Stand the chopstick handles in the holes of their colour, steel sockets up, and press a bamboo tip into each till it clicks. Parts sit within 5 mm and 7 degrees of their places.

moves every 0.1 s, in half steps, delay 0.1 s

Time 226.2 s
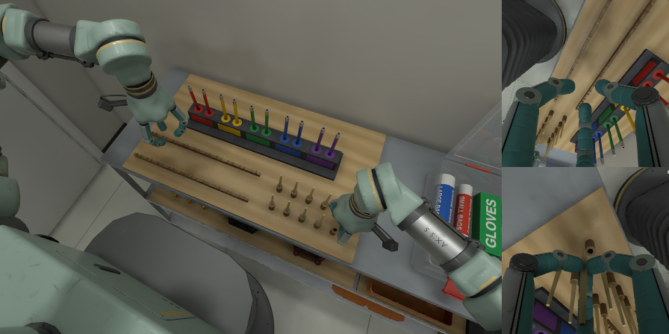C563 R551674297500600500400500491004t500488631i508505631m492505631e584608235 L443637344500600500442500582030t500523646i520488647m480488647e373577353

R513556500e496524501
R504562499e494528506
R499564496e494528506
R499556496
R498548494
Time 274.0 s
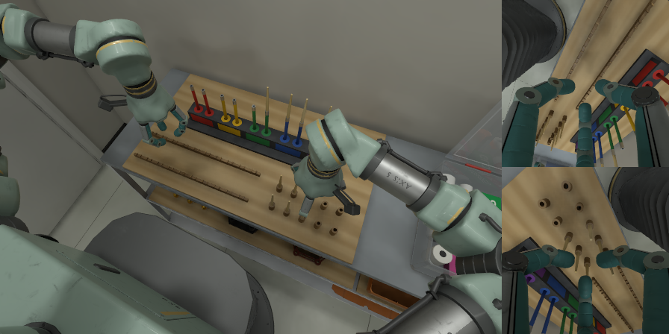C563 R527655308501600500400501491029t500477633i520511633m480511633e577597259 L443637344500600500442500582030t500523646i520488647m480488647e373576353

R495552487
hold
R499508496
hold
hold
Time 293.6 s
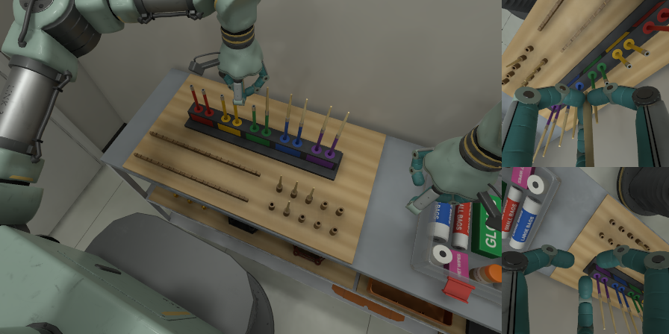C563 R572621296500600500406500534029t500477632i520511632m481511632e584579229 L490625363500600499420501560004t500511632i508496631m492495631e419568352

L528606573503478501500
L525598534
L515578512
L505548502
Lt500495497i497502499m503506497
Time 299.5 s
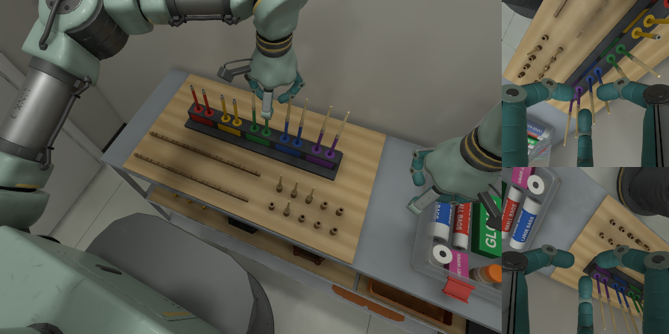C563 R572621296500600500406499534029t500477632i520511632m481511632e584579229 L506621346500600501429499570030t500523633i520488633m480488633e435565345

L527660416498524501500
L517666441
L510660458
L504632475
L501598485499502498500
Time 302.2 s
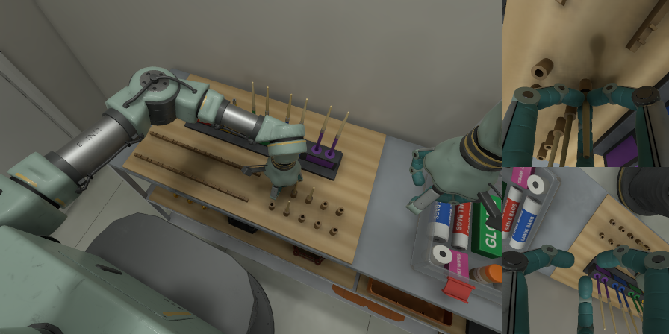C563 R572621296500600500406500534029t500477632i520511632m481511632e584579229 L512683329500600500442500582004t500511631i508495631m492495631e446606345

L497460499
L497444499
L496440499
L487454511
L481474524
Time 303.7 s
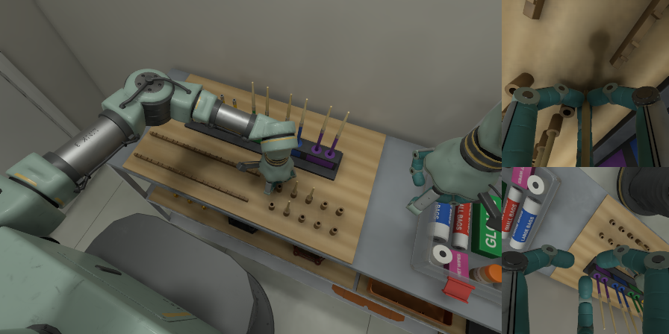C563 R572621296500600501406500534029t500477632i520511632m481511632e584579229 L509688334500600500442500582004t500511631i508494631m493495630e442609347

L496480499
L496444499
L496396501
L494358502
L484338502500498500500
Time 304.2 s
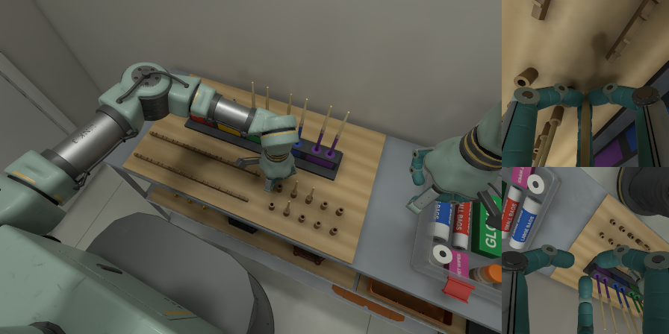C563 R572622297500600500406499534029t500477632i520511632m481511632e584579229 L509680334500600500442500581004t500511632i508494631m493495631e441606347

L470332505500496500500
L452334515500492500500
L433342526500490500500
L411356543500484500500
L396374559498480501500
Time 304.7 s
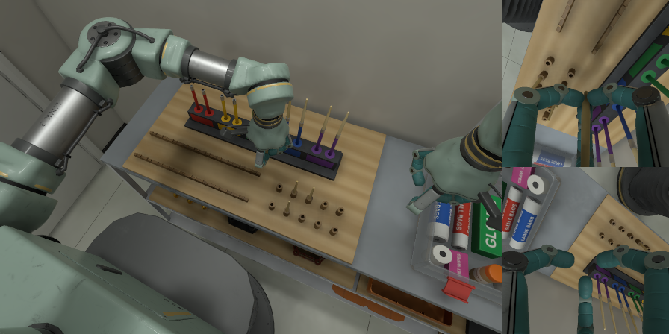C563 R572621296500600500406499534029t500477632i520511632m481511632e584579229 L501649337501600501439500579004t500511632i508495631m493495631e434585351

L386396578498474501500i496505497m503504497
L386418597498472501500
L396442618500470500500
L416466637500468500500
L447494649500464500500
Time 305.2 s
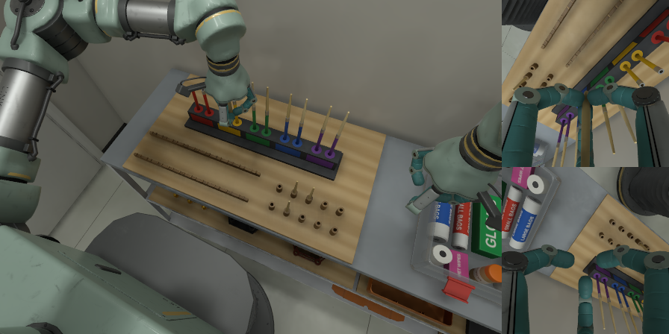C563 R572621296500600500406500534029t500477632i520511632m481511632e584579229 L481631355501600500426501567004t500511632i508495631m493496631e411572355

L480522650501464502500
L508550623501470502500
L525570587501480502500
L526572548502488499500t500495497m503504498
L518562521
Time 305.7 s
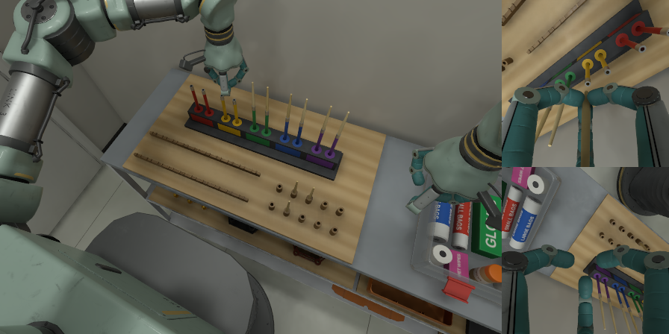C563 R572622296500600500406500534029t500477632i520511632m481511632e584579229 L479638380500600499414500551004t500511632i508495631m493496631e411576356

L506538506
L500518500
hold
hold
hold
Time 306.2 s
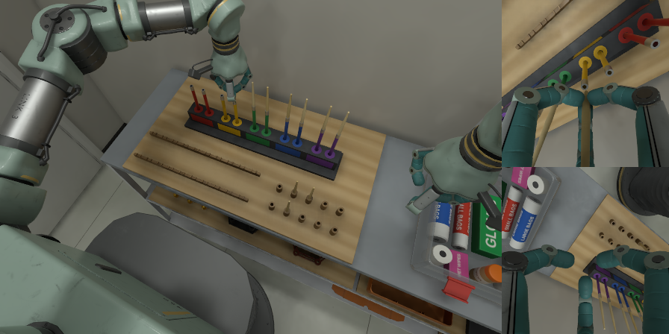C563 R572621296500600500406500534029t500477632i520511632m481511632e584579228 L481645381501600500413501549004t500511632i508495631m493496631e414581356

hold
L499504498498500501500
L501508497494500502500
L501514497
L499514498
L499514496
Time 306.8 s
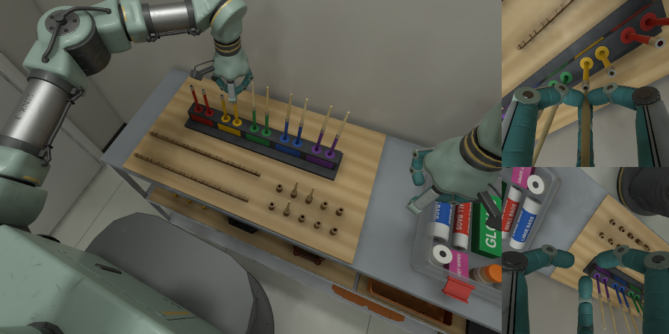C563 R572621296500600500406500534029t500477632i520511632m481511632e584579229 L482646381500600498413501549004t500511632i508495631m493496631e416582356

L497514497
L497514497
L496512499t500494496i497505497
L496508501
hold
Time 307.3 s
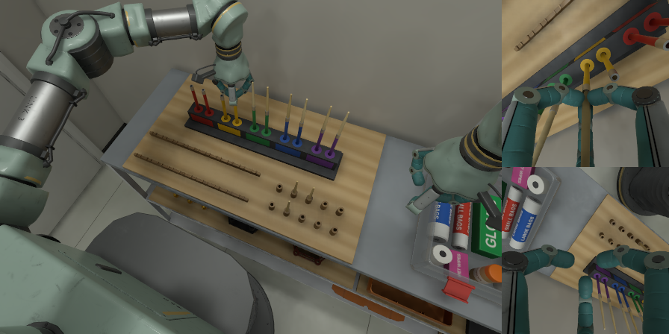C563 R572621296500600500406500534029t500477632i520511632m481511632e584579229 L482649381500600497413501549004t500511632i508495631m493496631e416584356

L497504499
hold
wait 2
L496510499
L496520499
L496530499
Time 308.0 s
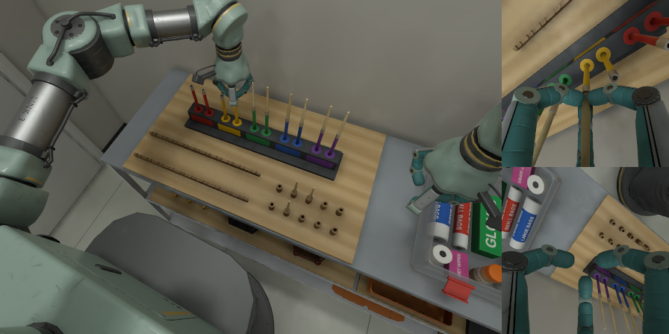C563 R572621296500600500406499534029t500477632i520511632m481511632e584579229 L482650381500600498413501549004t500511632i509495631m493496631e416585356

L496534499
L496532499
hold
L495514498t500496499i494503497m504503497
L496500499
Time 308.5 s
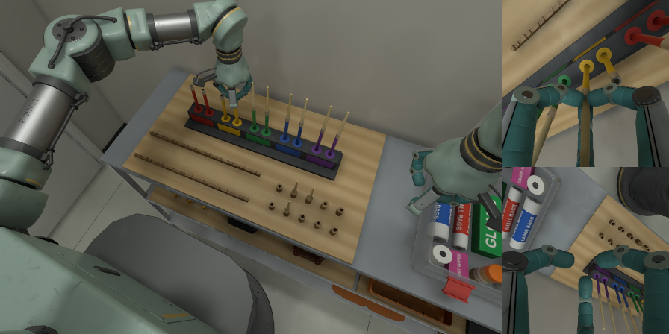C563 R572621296500600501406499534029t500477632i520511632m481511632e584579229 L482652381500600498413501549004t500511630i509495631m492496631e417586356

L496490499
L497484499
L497484497
hold
L496496495
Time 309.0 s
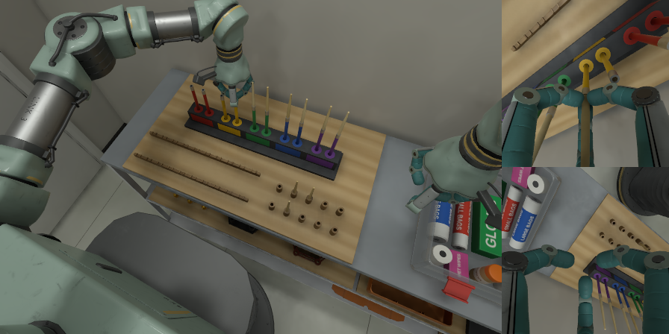C563 R572622297500600500406500534029t500477632i520511632m481511632e584579229 L482651382499600497413501549004t500511632i508494631m492496631e416585356

L497506497
L497510499
hold
Lt500496497i496505496
hold
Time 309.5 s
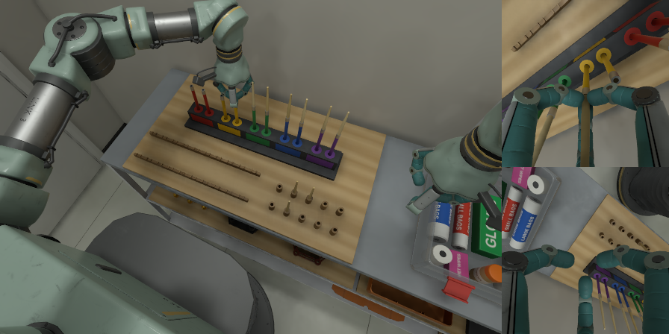C563 R572621296500600500406499534029t500477632i520511632m481511632e584579229 L482651381500600497413501549004t500511632i508494631m492496631e416586356

hold
hold
hold
L495500498
hold
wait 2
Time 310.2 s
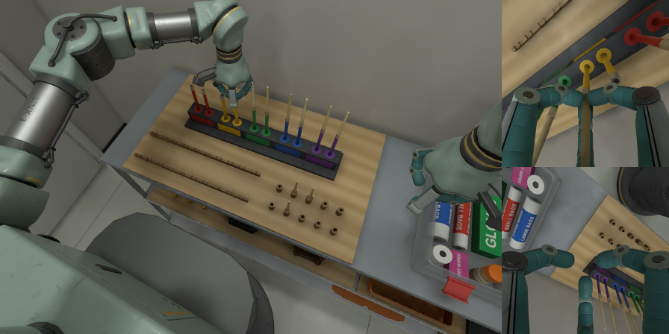C563 R572621296500600500406499534029t500477632i520511632m481511632e584579229 L482651381500600497413501549004t500511631i508494631m492496631e416586356

Lt500497498i497504498m504502498
L497492499t500499499i499501499m501501499
L497468499t500501500i501500500m499500500
L497436499t500502500i502499500m498499500
L497388499t500503500i503498500m497498500
L500352494t500504500i504498500m496498500
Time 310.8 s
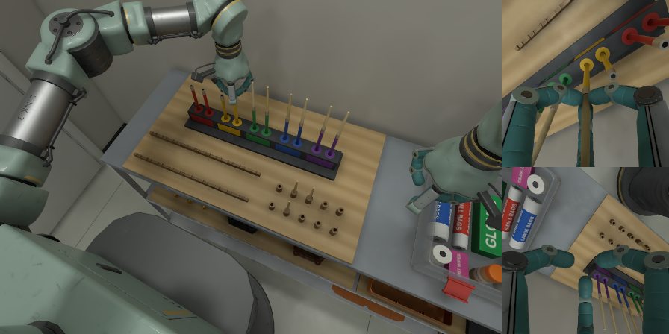C563 R572622296500600500406500534029t500477632i520511632m481511632e584579229 L482646382499600497413501549008t500513632i510494632m491495631e416584356

L509340471t500509500i509495500m491494500
L522352443500502500500t500508501i508496501m491495501
L543400401500510500500m493496501
L561452367500518500500
L571502344502526499500i502499500
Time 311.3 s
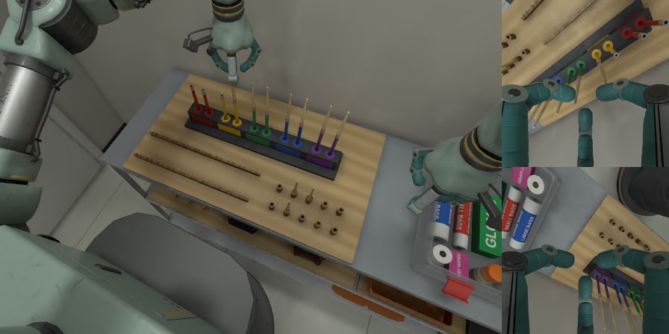C563 R572621296500600500406500534029t500477632i520511632m481511632e584579228 L486620372500600498414501551028t500523633i519489632m481489632e418567352

L575532337502530499500
L575552337502534499500i501500500
L574566339499534498500e584550486
L573580344499534498500
L568594348499532498500
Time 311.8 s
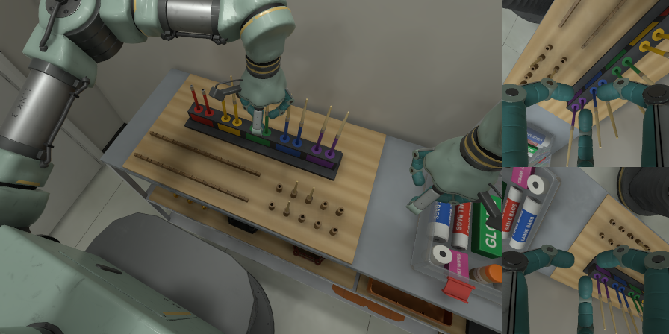C563 R572621296500600500406499534029t500477632i520511632m481511632e584579229 L502628341499600499427500568030t500523633i520489632m480489632e430569349

L565608357501530497500
L559620368501528497500
L548628391501520497500
L536628417
L521608446500506500500
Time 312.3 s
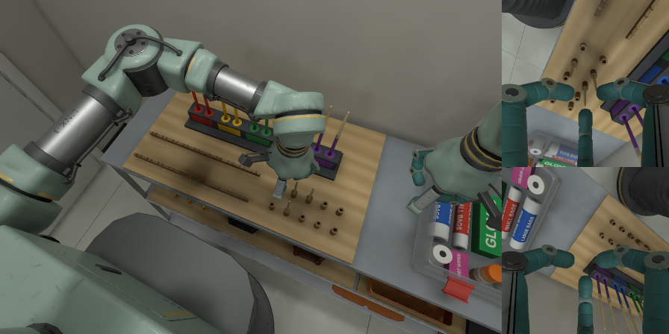C563 R572622296500600500406499534029t500477632i520511632m481511632e584579229 L514651316500600500441500580030t500523633i520489632m480489632e448583343

L510584469
L503550486
L500526494
L499508496499500498500
hold
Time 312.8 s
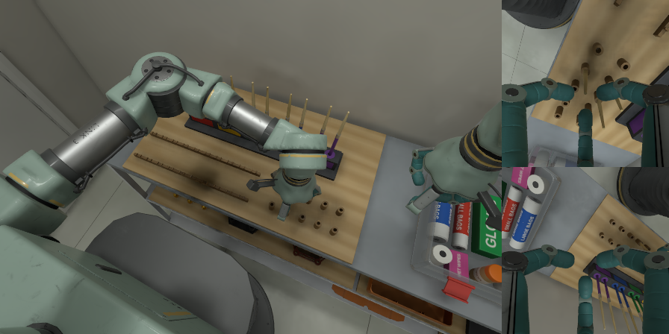C563 R572621296500600500406500534029t500477632i520511632m481511632e584579229 L517664310499600500442500581030t500523633i520489632m480489632e454594340

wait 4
L496496501
hold
hold
L497496499
hold
hold
L497522499t500491500i493504500m507504500
L497550499t500488500i490506500m510506500
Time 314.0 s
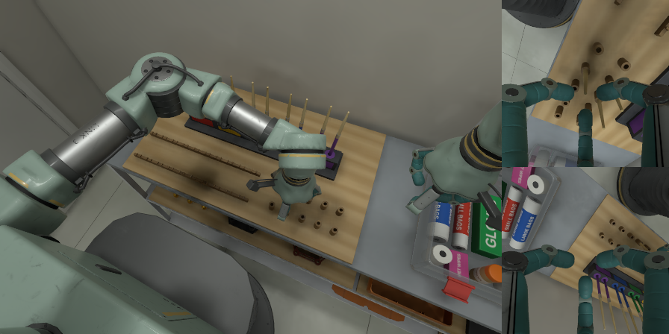C563 R572621296500600500406500534029t500477632i520511632m481511632e584579229 L517664310500600500442500581030t500523633i520489632m480489632e453595340

L497578499t500489500i490506500m510505500
L497588499t500499498i497501498m503501498
L497580499t500499500i498501500m502501500
L497564499t500500499i498501499m501501499
L497540497t500496499i495503498m504503498
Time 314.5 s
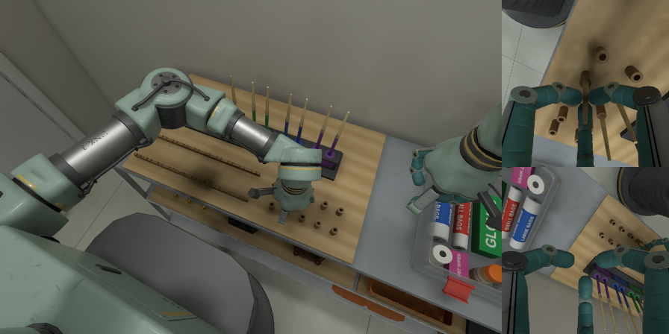C563 R572622296500600500406500534029t500477632i520511632m481511632e584579229 L517678310500600500442500581010t500513632i511494632m489494631e454604339

Lt500501500i499500500m500501500
L496508499t500499499i498501499m502501499
Lt500497498i496502497m504502497
Lt500495497i495503496m506503496
Lm505503497
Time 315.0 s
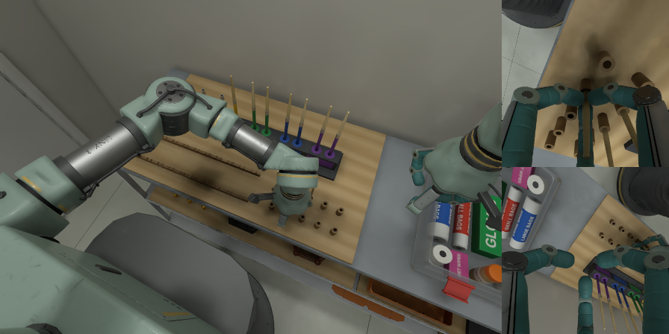C563 R572621296500600500406500534029t500477632i520511632m481511632e584579229 L517683310500600500442500581005t500512631i509495631m491495631e454607339

L497498499
hold
L497494499i496503498
L497478499
L497460499
L497444499
L496440501
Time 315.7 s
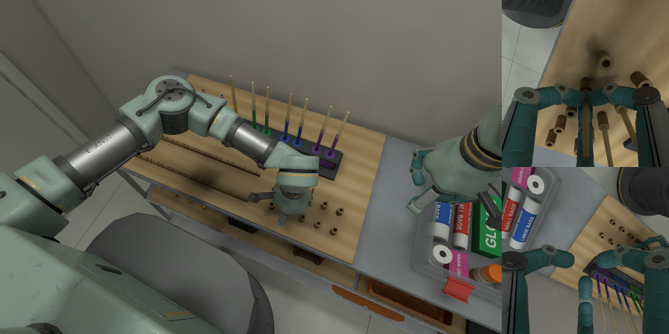C563 R572622296500600500406499534029t500477632i520511632m481511632e584579229 L517681310500600500442500581004t500511631i508495631m492495631e454606339

L489454510
L480474522
L476502528
L477524530
L482544521
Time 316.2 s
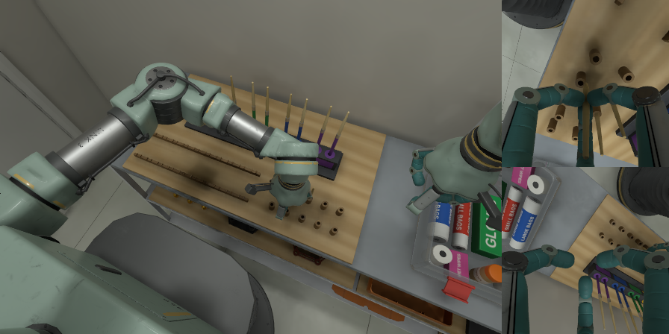C563 R572621296500600500406499534029t500477632i520511632m481511632e584579229 L515674313500600500442500581004t500511631i508495631m492495631e451601342

L489554510
L492562503
L496564499i496504497
L497556499
L495546498
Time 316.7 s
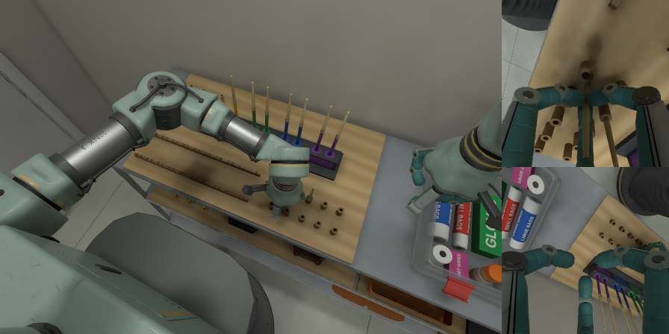C563 R572621296500600500406499534029t500477632i520511632m481511632e584579229 L513684316500600500442500581004t500511631i508495631m492495630e450608342

L496534499
L496516499
L497476499
L497436499
L496382501
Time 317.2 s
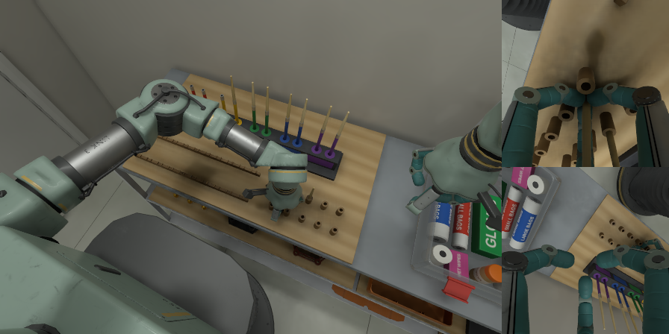C563 R572621296500600500406500534029t500477632i520511632m481511632e584579229 L513689316500600500442500581004t500511631i508495631m492495631e450611341

L494340502
L483320511
L469314520500498500500m503504497
L450320539500494500500
L436330557500490500500
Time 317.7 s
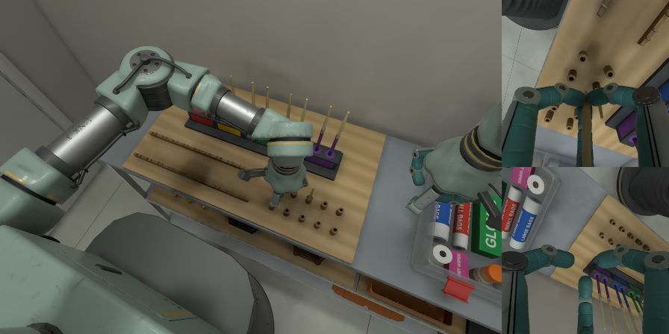C563 R572621296500600500406499534029t500477632i520511632m481511632e584579229 L511661317500600500442500581004t500511631i508495631m492495631e447592345

L417346577500488500500
L404364594500486500500
L393388611500482500500
L387408624498480501500
L385430635499478503500
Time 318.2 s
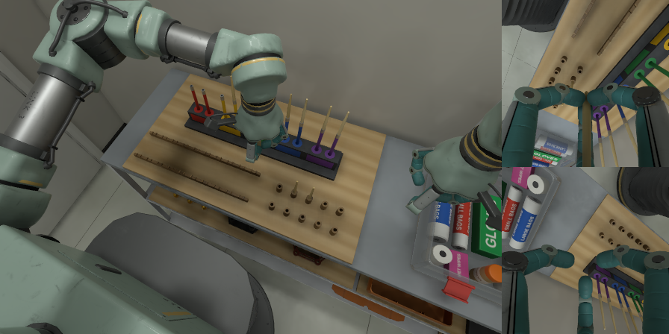C563 R572621296500600500406499534029t500477632i520511632m481511632e584579229 L496632333501600501435500576004t500511631i508495631m492495631e427572351

L387448645501478502500
L394470653500476500500
L403492661500472500500
L423524664500468500500
L446554658501466502500
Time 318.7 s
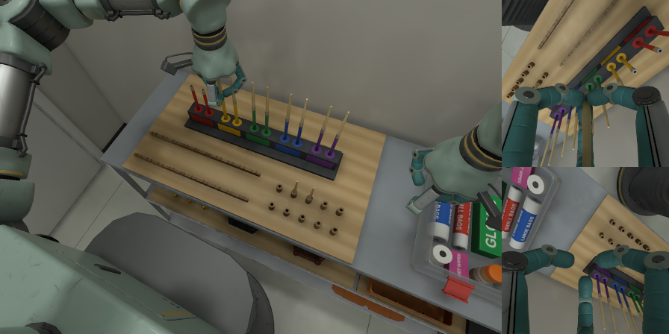C563 R572621296500600500406500534029t500477632i520511632m481511632e584579229 L476622362501600500424501565004t500511631i508495631m492495631e405567354

L479588625503472501500
L505606585503478501500
L516602543
L514582516
L506550504
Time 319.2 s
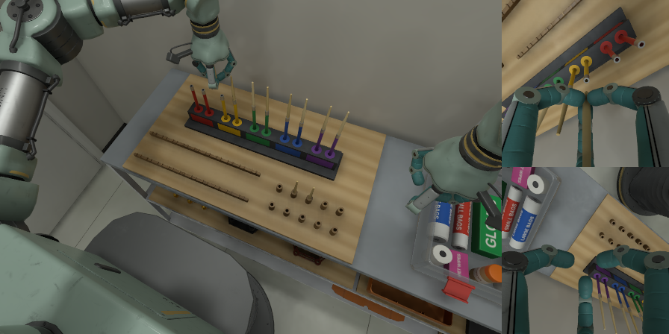C563 R572622297500600500406500534029t500477632i520511632m481511632e584579229 L471638385500600499414500550004t500511631i508495631m492495631e406577356

hold
hold
hold
hold
hold
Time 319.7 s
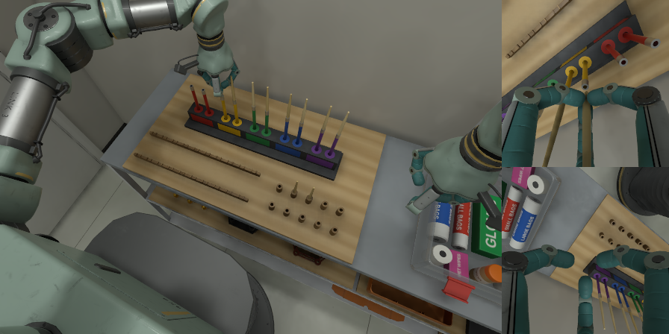C563 R572621296500600500406500534029t500477632i520511632m481511632e584579228 L472645386500600500413500550004t500511631i508495631m492495631e407581357

Lt500495498m503505498
L497498497
L499502496
L499508496497500499500
L499512498
L499514498
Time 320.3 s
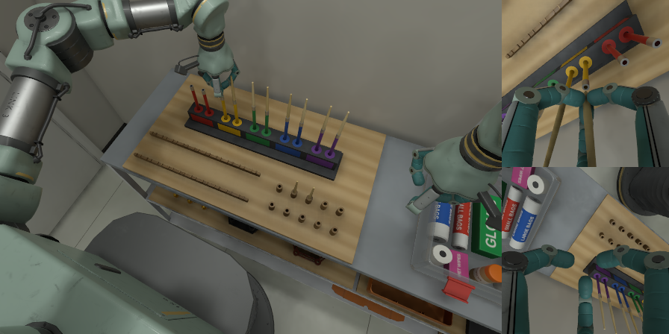C563 R572621296500600500406500534029t500477632i520511632m481511632e584579228 L472645385500600500413500550004t500511632i508495631m491496632e407582357

L499514498
L497514497
L497514497i497504497m505503496
L495512498
L495510498
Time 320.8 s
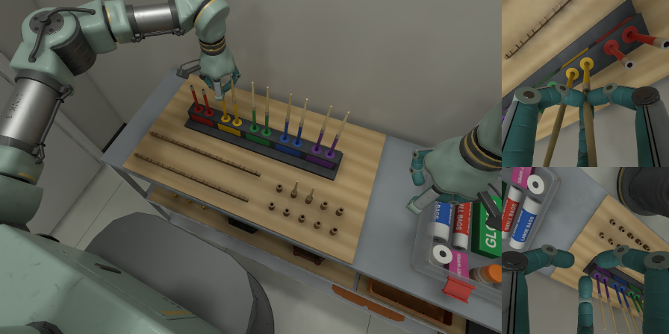C563 R572621296500600500406500534029t500477632i520511632m481511632e584579228 L473648385500600499413501550004t500511632i508496631m491496631e408584357

hold
hold
hold
hold
L496504499
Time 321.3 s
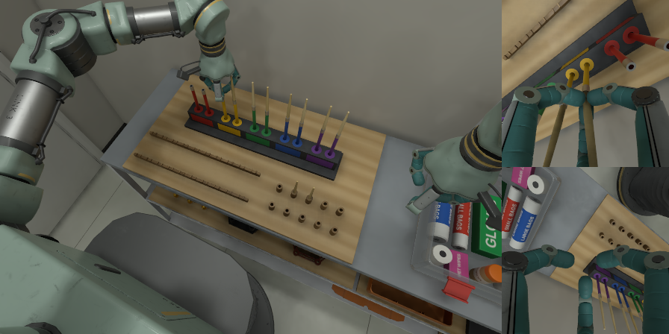C563 R572621296500600500406500534029t500477632i520511632m481511632e584579229 L473649385500600499413501550004t500511632i508496631m491496631e407584358

L496512499
L496522499
L496532499
L496534499
L495534498
L495528498t500496498i495501498m505502498
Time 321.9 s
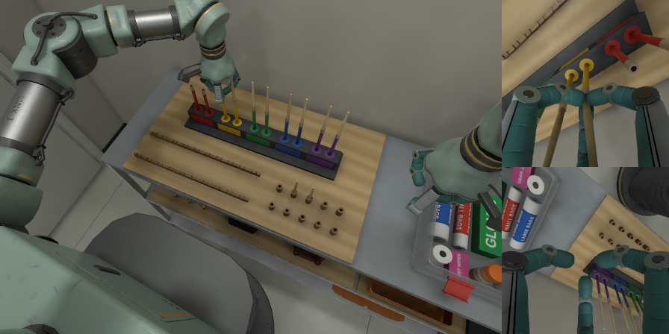C563 R572621296500600501406499534029t500477632i520511632m481511632e584579229 L473651385501600500413501550004t500511631i509497630m491496630e408586358

L495516498
L496504499
L496494499
L495486498
hold
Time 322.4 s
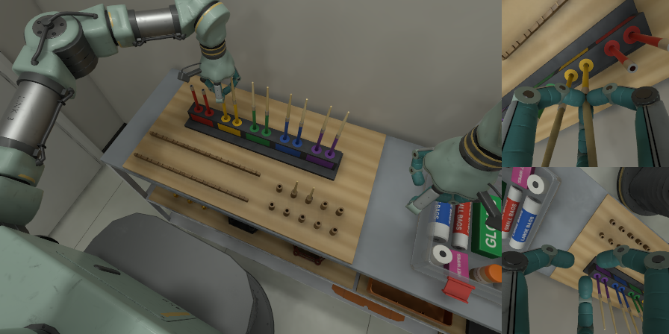C563 R572622297500600500406500534029t500477632i520511632m481511632e584579229 L473651386500600499413501550004t500511632i508496631m491496631e408585358

L496490495i495503496m505502496
L497498497
L497506497
L497508499
hold
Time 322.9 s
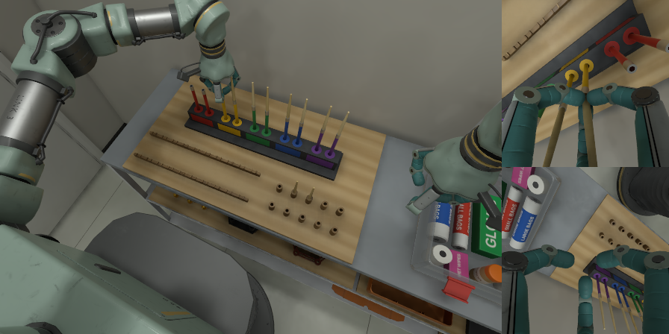C563 R572621296500600501406500534029t500477632i520511632m481511632e584579228 L472650385500600499413501550004t500511632i509496631m492496631e407585358

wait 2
L497506499
L497512499
L497524499
L497534497
L497538497
L495536498
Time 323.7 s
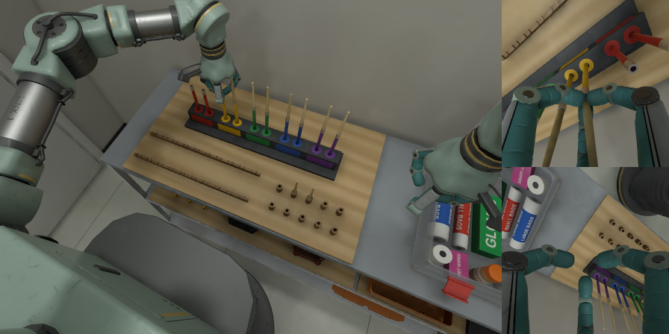C563 R572621296500600501406499534029t500477632i520511632m481511632e584579229 L473651385501600500413501550004t500511632i509496630m492496630e408586358

L496516499
L496498499
L495488498
L495480498
L496480495
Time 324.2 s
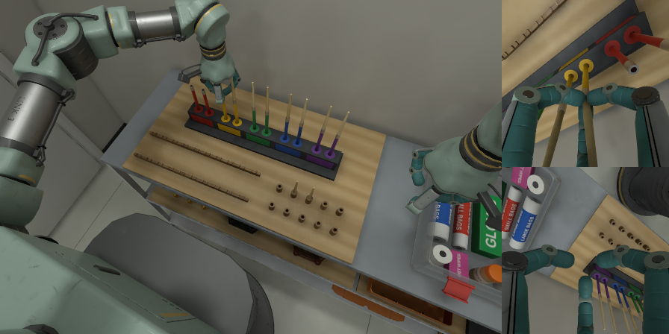C563 R572622296500600500406499534029t500477632i520511632m481511632e584579229 L473652386501600499413501550004t500511632i509496631m492496630e408586358

L496484495
L496498495
L497508497
hold
hold
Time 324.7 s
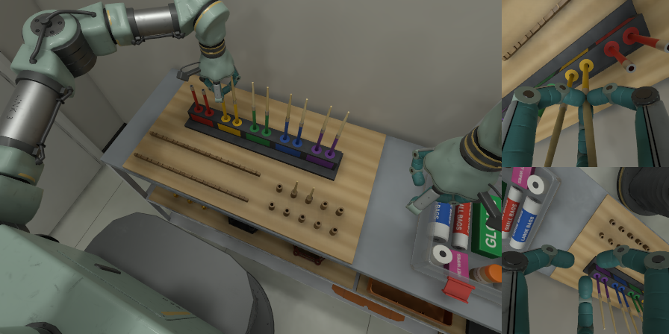C563 R572621296500600501406500534029t500477632i520511632m481511632e584579228 L472650385500600499413500550004t500511632i509496631m491496631e407585358

hold
hold
hold
hold
hold
hold
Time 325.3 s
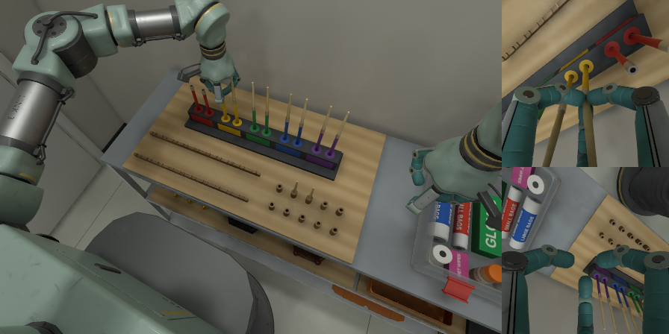C563 R572621296500600500406500534029t500477632i520511632m481511632e584579228 L472651385500600499413500550004t500511632i509496631m491496631e407585358

L497496499t500497498i496502497m504502498
L497490499t500499499i499501499m501501499
L497470499t500501500i501500500m499500500
L499442498t500502500i502499500m498499500
L497400499t500503500i503498500m497498500
L498364494t500505500i504497500m496497500
L505342485t500509500i509494501m492495501
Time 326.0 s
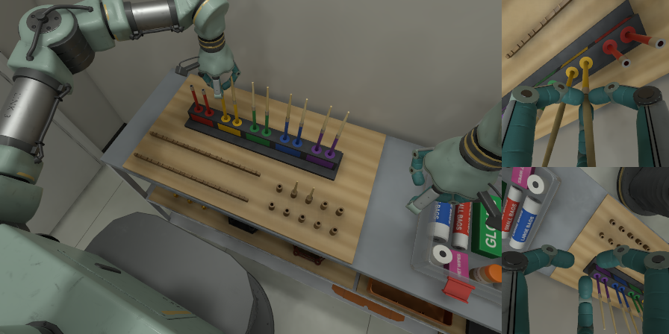C563 R572621296500600500406500534029t500477632i520511632m481511632e584579228 L473644385500600499413501550009t500513632i511495631m489495631e407581357

L521342469t500508500m493495501
L549376435500506500500m494496501
L575420403500512500500
L596466378500520500500
L607496366500528500500
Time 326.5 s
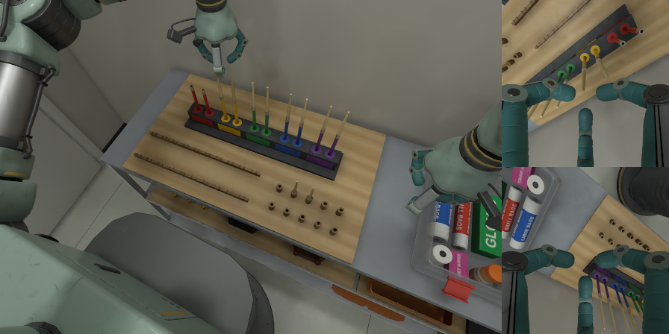C563 R572621296500600500406500534029t500477632i520511632m481511632e584579228 L479618378500600499414501552029t500523632i519489632m481489632e413565352

L608522363500532500500
L606540364500532500500
L603556367500532500500
L599570373501532497500
L594586379501530497500
